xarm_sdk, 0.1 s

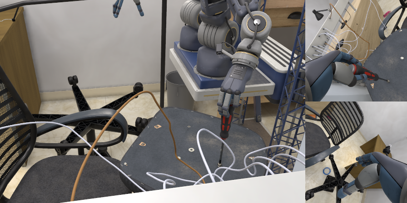R 521 7 951, 0 0 -100, 100 0 0, 81, tips 13 -10 103, 18 89 104, 3 90 105, -11 90 102. L 339 581 854, 3 4 -100, -66 -75 -5, 21, tips 14 -20 104, 20 -53 105, 5 -55 105, -8 -36 47. Camera 651 1224 1289, -16 -84 -51, -98 18 1
right.set_servo_cartesian([520.9, 7.4, 951.4, -179.9, 0.0, 90.0])
right.set_gripper_position(850)
right.move_thumb(12.5, -10.3, 103.3)
right.move_index(17.8, 89.0, 104.3)
right.move_middle(3.3, 89.6, 105.3)
right.move_ring(-10.6, 89.9, 102.2)
left.set_servo_cartesian([338.5, 581.0, 854.0, -177.0, 0.5, -41.1])
left.set_gripper_position(219)
left.move_thumb(13.7, -20.3, 104.3)
left.move_index(19.7, -52.6, 104.7)
left.move_middle(5.4, -54.8, 105.0)
left.move_ring(-8.3, -36.5, 47.2)

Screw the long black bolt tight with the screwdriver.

right.set_servo_cartesian([520.9, 7.1, 951.4, -180.0, 0.0, 90.0])
left.set_servo_cartesian([339.2, 581.0, 853.0, -177.5, 0.9, -68.2])
left.set_gripper_position(63)
left.move_thumb(13.7, -41.3, 97.4)
left.move_index(18.4, -47.0, 103.1)
left.move_middle(4.5, -40.6, 98.8)
